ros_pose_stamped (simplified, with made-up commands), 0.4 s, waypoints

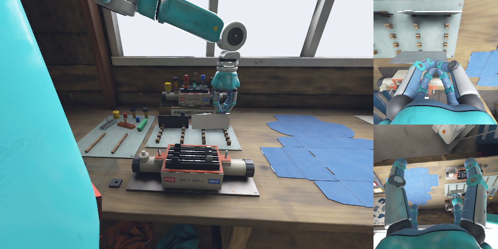R 418 29 480, 0 0 -100, 0 100 0, 126, tips 0 -73 123, 72 0 123, 0 72 123, -72 0 123. L 516 379 126, 1 0 -100, 100 8 1, 0, tips 0 6 122, 6 0 123, 0 -7 122, -7 0 122. Base. Head 53 28. Camera 132 73 324, 54 70 -47, 79 -61 0
right_pose: {position: {x: 0.4181, y: 0.0295, z: 0.4803}, orientation: {x: 0.000, y: -1.000, z: 0.000, w: 0.001}}
right_gripper: {position: 0.1261}
right_thumb: {thumb_x: 0.0000, thumb_y: -0.0726, thumb_z: 0.1232}
right_index: {index_x: 0.0724, index_y: 0.0000, index_z: 0.1233}
right_middle: {middle_x: 0.0000, middle_y: 0.0724, middle_z: 0.1233}
right_ring: {ring_x: -0.0724, ring_y: 0.0000, ring_z: 0.1233}
left_pose: {position: {x: 0.5165, y: 0.3785, z: 0.1261}, orientation: {x: 0.679, y: 0.734, z: 0.003, w: 0.002}}
left_gripper: {position: 0.0000}
left_thumb: {thumb_x: 0.0000, thumb_y: 0.0057, thumb_z: 0.1222}
left_index: {index_x: 0.0060, index_y: 0.0000, index_z: 0.1226}
left_middle: {middle_x: 0.0000, middle_y: -0.0075, middle_z: 0.1219}
left_ring: {ring_x: -0.0073, ring_y: 0.0000, ring_z: 0.1219}
base: {forward: 0.0000, left: 0.0000, turn_left: 0.000}
head: {pan: 0.917, tilt: 0.489}

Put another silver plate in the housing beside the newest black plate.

right_pose: {position: {x: 0.4179, y: 0.0293, z: 0.4804}, orientation: {x: 0.000, y: -1.000, z: 0.000, w: 0.001}}
right_middle: {middle_x: 0.0000, middle_y: 0.0723, middle_z: 0.1233}
left_pose: {position: {x: 0.3799, y: 0.3077, z: 0.1421}, orientation: {x: 0.679, y: 0.734, z: 0.002, w: -0.004}}
left_thumb: {thumb_x: 0.0000, thumb_y: -0.0182, thumb_z: 0.1033}
left_index: {index_x: -0.0281, index_y: 0.0000, index_z: 0.0904}
left_middle: {middle_x: 0.0000, middle_y: 0.0248, middle_z: 0.0926}
left_ring: {ring_x: 0.0248, ring_y: 0.0000, ring_z: 0.0926}
base: {forward: -0.0003, left: 0.0000, turn_left: 0.000}
